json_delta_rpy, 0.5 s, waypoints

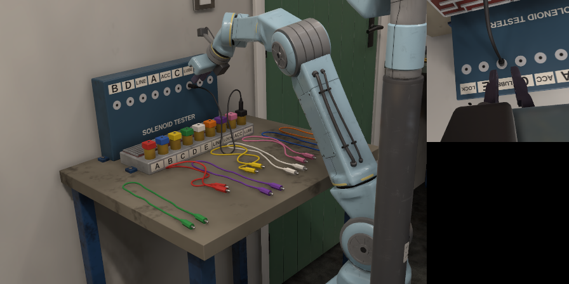R 681 -119 181, 69 3 -72, -6 100 -2, 21. Camera -374 836 504, 69 -64 -34, -70 -72 -5

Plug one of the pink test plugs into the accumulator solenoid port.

{"arm": {"position": {"x": -74.0, "y": -3.0, "z": 15.1}, "rotation": {"roll": -14.6, "pitch": 23.6, "yaw": 34.0}}}
